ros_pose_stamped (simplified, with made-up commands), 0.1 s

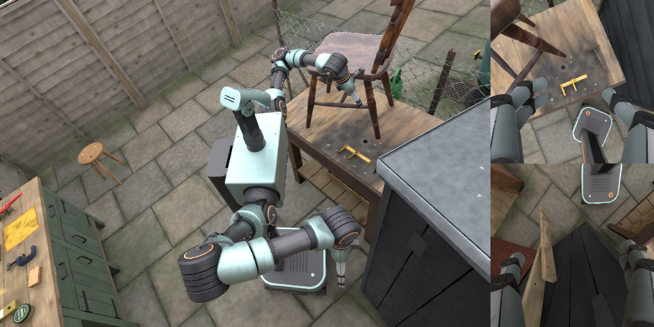R 316 -325 485, 0 0 -100, 0 100 0, 126, tips 0 -75 146, 12 74 147, -12 74 147. L 411 401 443, 36 18 -92, 34 -94 -6, 74, tips 0 50 146, 12 -41 147, -12 -41 147. Camera 310 -586 1334, -31 56 -77, 95 15 -28
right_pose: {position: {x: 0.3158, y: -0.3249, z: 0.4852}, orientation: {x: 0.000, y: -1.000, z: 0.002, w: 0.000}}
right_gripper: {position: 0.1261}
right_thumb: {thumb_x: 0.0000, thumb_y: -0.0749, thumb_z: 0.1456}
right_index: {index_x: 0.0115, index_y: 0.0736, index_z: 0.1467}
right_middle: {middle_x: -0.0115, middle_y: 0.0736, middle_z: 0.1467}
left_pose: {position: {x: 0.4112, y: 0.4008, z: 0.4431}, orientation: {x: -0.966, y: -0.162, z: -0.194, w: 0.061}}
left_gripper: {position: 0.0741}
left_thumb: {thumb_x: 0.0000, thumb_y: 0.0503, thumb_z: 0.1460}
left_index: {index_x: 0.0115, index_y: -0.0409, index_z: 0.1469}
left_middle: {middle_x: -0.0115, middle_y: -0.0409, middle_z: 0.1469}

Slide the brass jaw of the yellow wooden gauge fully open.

right_pose: {position: {x: 0.3142, y: -0.3262, z: 0.4848}, orientation: {x: 0.000, y: -1.000, z: 0.001, w: 0.000}}
left_pose: {position: {x: 0.4185, y: 0.3965, z: 0.3882}, orientation: {x: -0.963, y: -0.185, z: -0.186, w: 0.056}}
left_gripper: {position: 0.0604}
left_thumb: {thumb_x: 0.0000, thumb_y: 0.0413, thumb_z: 0.1460}
left_index: {index_x: 0.0115, index_y: -0.0359, index_z: 0.1469}
left_middle: {middle_x: -0.0115, middle_y: -0.0359, middle_z: 0.1469}
